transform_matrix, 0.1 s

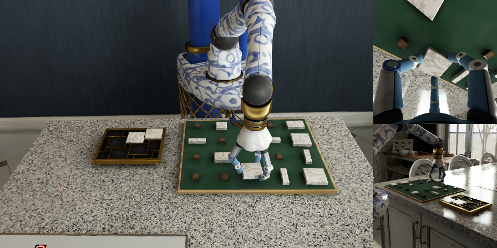R 611 -167 47, 1 1 -100, 30 95 1, 59, tips 0 -35 146, 34 19 147, -34 19 146. Base. Camera 1227 -547 694, -79 25 -56, 33 94 -5
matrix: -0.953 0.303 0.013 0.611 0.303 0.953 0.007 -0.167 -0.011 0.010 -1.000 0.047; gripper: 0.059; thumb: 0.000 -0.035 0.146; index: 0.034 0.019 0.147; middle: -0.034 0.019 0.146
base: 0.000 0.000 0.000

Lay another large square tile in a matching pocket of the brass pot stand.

matrix: -0.950 0.311 0.011 0.586 0.311 0.950 -0.002 -0.196 -0.011 0.002 -1.000 0.062; gripper: 0.044; thumb: 0.000 -0.026 0.144; index: 0.019 0.012 0.143; middle: -0.019 0.012 0.142
